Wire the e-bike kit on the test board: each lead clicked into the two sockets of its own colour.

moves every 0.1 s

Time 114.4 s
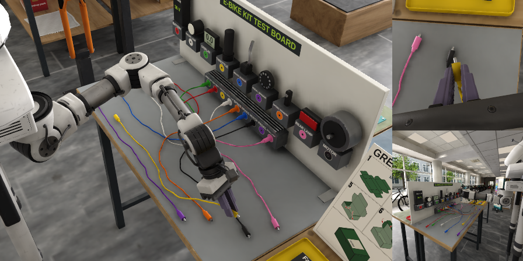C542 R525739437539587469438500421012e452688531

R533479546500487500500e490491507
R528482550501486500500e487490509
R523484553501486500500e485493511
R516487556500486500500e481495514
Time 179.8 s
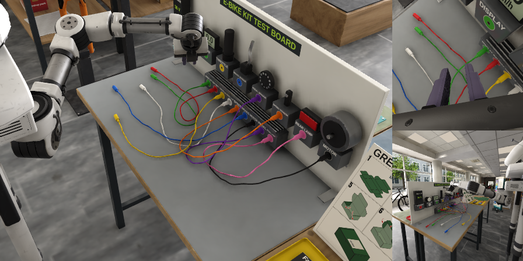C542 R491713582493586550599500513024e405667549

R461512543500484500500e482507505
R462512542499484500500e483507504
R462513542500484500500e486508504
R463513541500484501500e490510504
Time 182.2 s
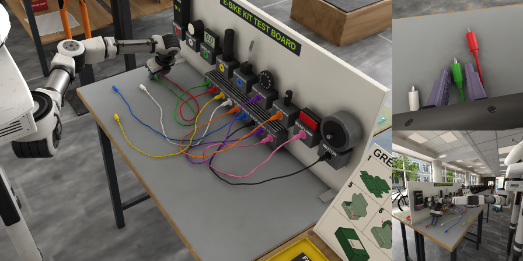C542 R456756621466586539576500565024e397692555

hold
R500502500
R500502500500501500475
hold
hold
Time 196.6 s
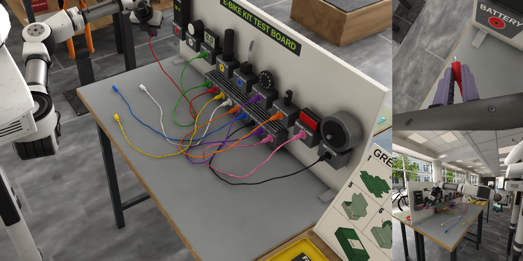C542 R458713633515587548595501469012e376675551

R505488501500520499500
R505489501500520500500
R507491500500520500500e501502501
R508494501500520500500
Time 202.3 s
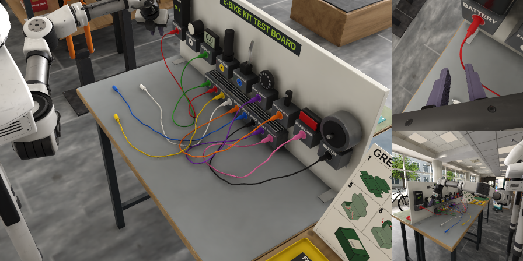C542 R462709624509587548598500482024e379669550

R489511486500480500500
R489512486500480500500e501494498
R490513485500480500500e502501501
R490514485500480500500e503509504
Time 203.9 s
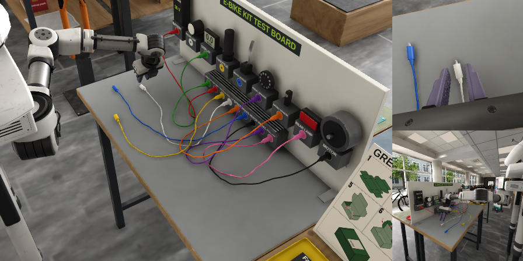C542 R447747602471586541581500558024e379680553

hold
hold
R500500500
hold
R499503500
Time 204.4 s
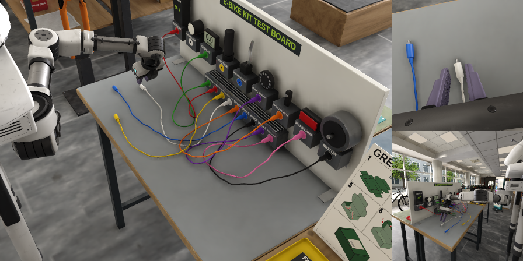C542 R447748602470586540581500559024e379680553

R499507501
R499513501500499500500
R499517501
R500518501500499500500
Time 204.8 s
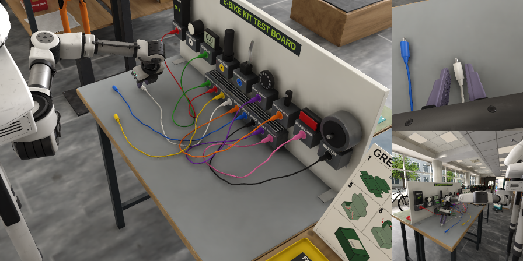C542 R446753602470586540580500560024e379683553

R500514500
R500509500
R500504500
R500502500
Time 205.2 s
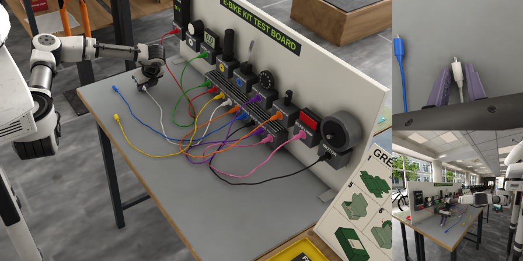C542 R446756602470586540580500560025e379686554

hold
R500500500500500500475
hold
hold
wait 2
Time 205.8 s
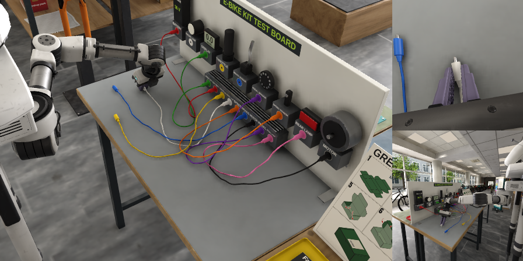C542 R446756602470587540580500560012e379686554

hold
R500497500
R500490500500502500500e497490498
R501478500500505500500
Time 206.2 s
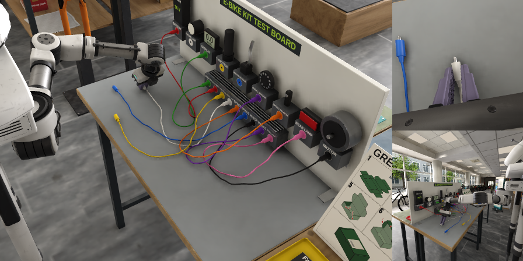C542 R446754602470587541581500559012e379685553

R501465500500508500500
R502456500500510500500e490476493
R502451501500511500500e490474492
R505454502500514500500e490476492
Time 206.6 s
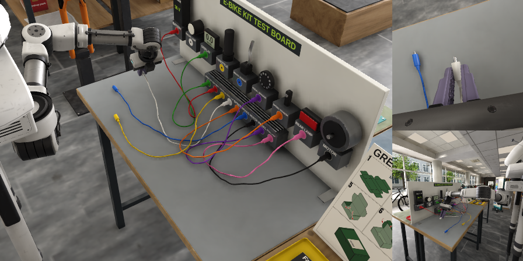C542 R447736602476587544589500547012e375675551

R508460503500517500500e490482493
R511469505500519500500e491487494
R511475506500520500500e492491495
R512479506500521500500e492494496
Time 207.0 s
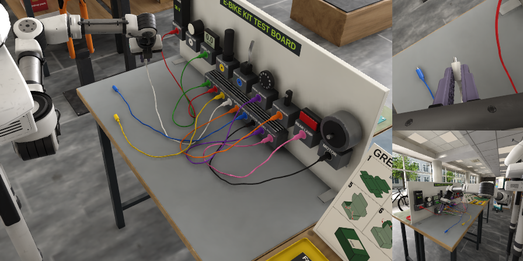C542 R452724604489587549598501521012e372669549

R513480505500521499500e492495496
R513480505500520499500e493498497
R513481505500520500500e495499498
R513482505500520500500e496500499
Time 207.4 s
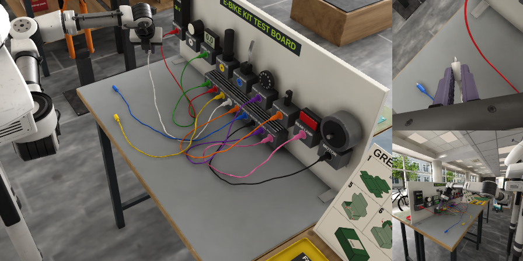C542 R457716606503587549600500492012e369668547

R514483506501520500500
R514484506501520499500
R515486506500521500500
R516488506500521500500
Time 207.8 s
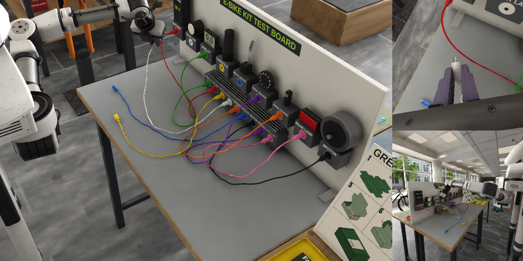C542 R462711608516587547595500468012e368670548

R518491506500521500500e504506503
R519495506500520500500
R520498507500520500500
R522503507500520499500
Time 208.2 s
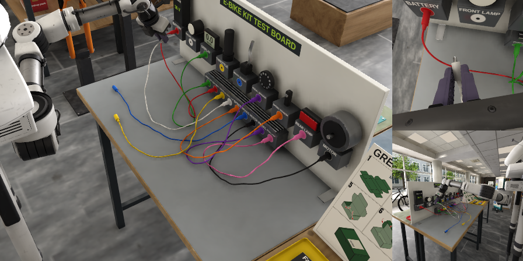C542 R470708611530587540580500439012e371673550

R523507508500521499500
R524513507500520500500
R523518507501519500500e517517507
R520519506501516500500e514516505
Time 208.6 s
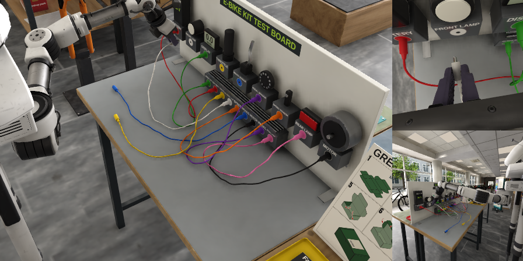C542 R480714614540587530560500420012e378680553

R514516504500512500500e512513504
R508510502500507500500e507507502
hold
R501500500
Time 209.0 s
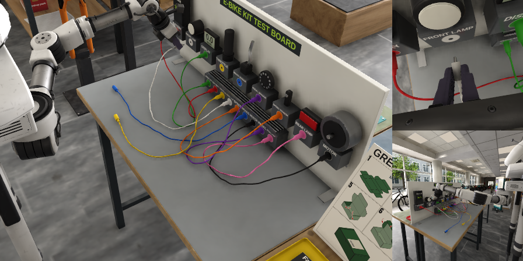C542 R483717614542587526553500415012e381684554

hold
R500500500
hold
R503500502
R506500504
R510500506
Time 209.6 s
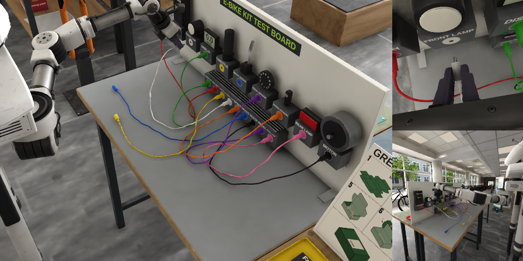C542 R484717615542587526553500415012e383684554

R512500507
R512499507
R511500506
R508500505
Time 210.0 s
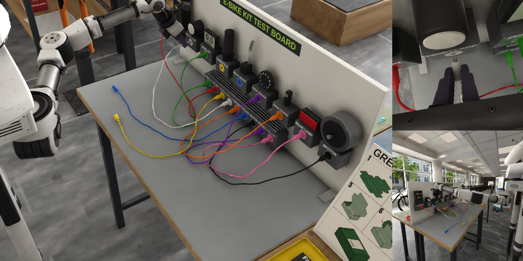C542 R489717618542587526553500415012e389684554

R508500505
R507500505501500499500
R509501505501500498500
R510501506502500497500
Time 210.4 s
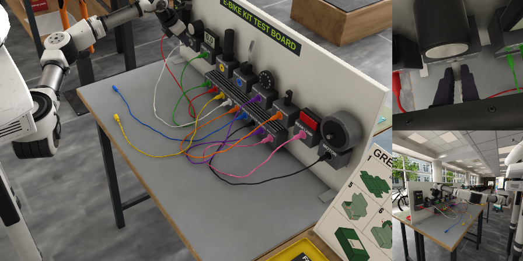C542 R491717619542587527553500415012e392685554

R510501506
hold
hold
R506501503
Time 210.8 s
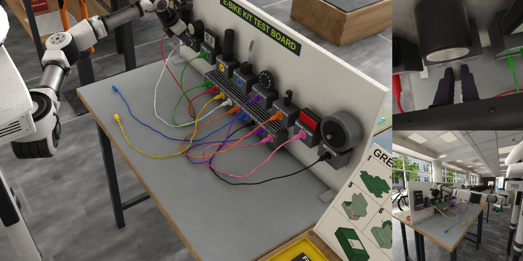C542 R491717619542587526553500415012e393685554

R503501502501500499500
R501501500
R500500499500500500500
hold
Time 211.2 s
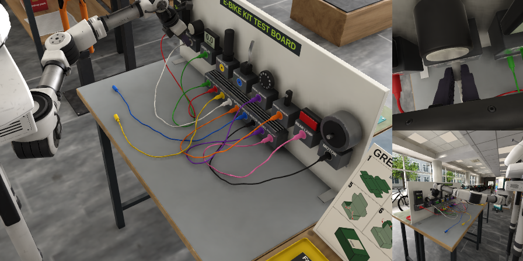C542 R491717619543586527553500415012e392685554

hold
R500501499500501500513
hold
hold
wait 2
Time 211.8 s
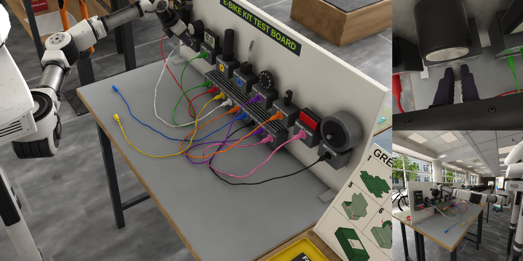C542 R491717619543586527553500415012e392685554

hold
hold
hold
hold
hold
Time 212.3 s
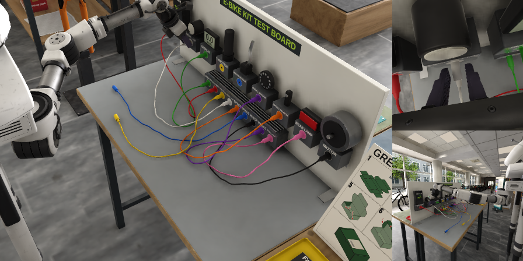C542 R491717619543586527553500415025e392685554

R500499500
R498496499500497500500e497494499
R495491498500494500500e494488498
R490484496500490500500
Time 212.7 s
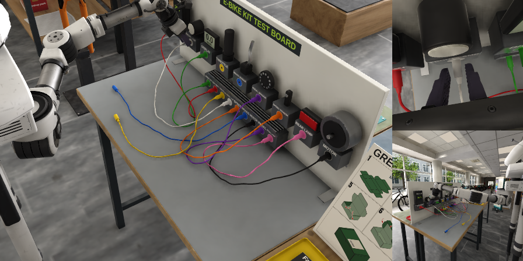C542 R490715619541586529557500418025e391683554

R486479495500486500500
R480481494500482500500
R474487493500481500500
R470493492500481500500
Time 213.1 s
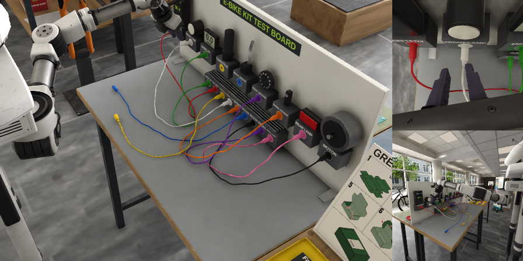C542 R481708616533586538575500434025e384676552

R468496492499481500500e476485493
R468498492499480500500e478484492
R467499492500480501500
R468501492500481501500
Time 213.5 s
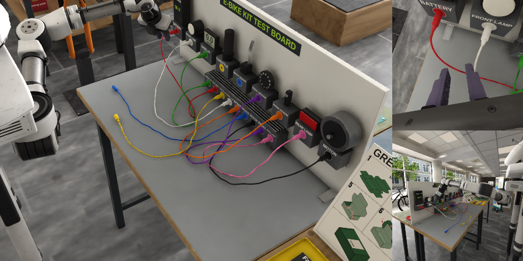C542 R468707613521586546590501457025e374671549

R468503493500481500500
R469505493499481500500
R469507492499480500500
R470509492499480500500e486506498
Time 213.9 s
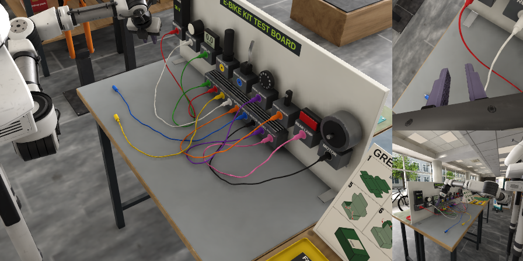C542 R457709610510587549598500480025e367668547

R469510492500481500500
R470513492500481500500
R470514492500481501500
R471515492500480501500
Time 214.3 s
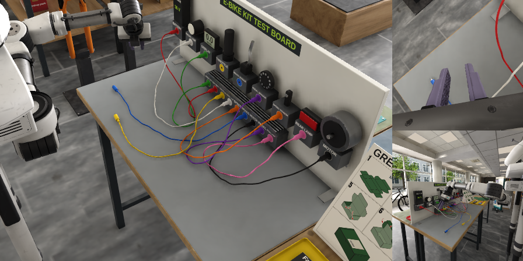C542 R443715607495586550599500510025e361670546

R471516491499480500500e490498495
R470519491499481500500
R470523491500482500500
R473530492500484500500
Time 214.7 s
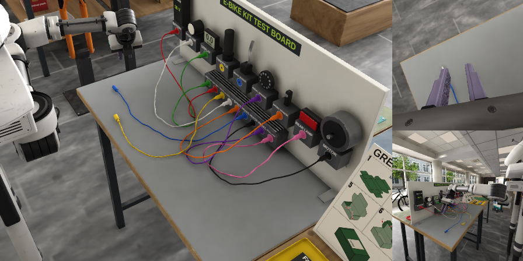C542 R432722604484586548594500533025e357671544

R478534493500487500500
R483536494499491501500e493513501
R485535495499493501500e494513501
R487535495500494500500e495513501
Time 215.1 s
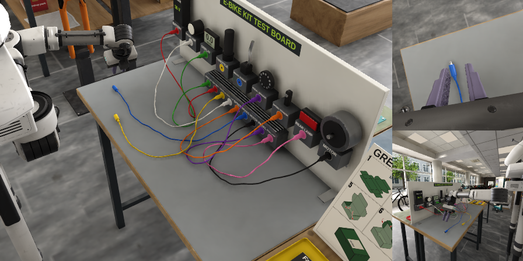C542 R424737601476587544588500548025e353677544

R487534496500494500500e493514500
R490527497500496500500
R493518498500497500500
R497509499
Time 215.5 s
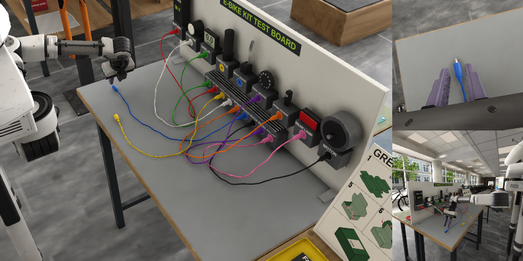C542 R420747600474586543585500552025e351682544

hold
hold
hold
R499505501
R498510501501499500500
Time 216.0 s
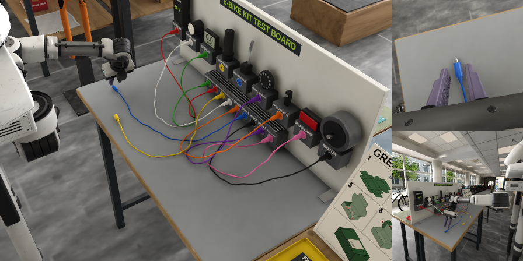C542 R420748600474586543585500552025e351683545

R498517502501499501500
R499519502
R499517501
R499512500e501503501
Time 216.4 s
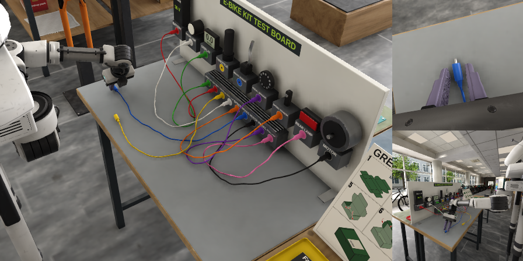C542 R419755601472586543585500553025e352687545

R500506500
hold
R500501500
R500501500500500500475
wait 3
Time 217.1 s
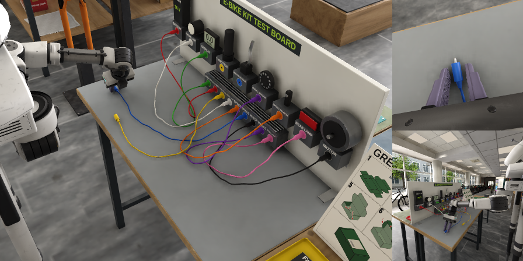C542 R419757601472586544585500553025e352686546

hold
hold
R500500500
R501495499500501500500
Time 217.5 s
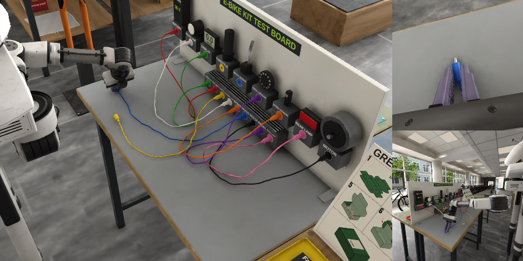C542 R419757601472586544585500553012e352686546

R502486498500503500500
R503472497500506500500
R505460495500508500500e493478492
R506453493500510500500e492474490
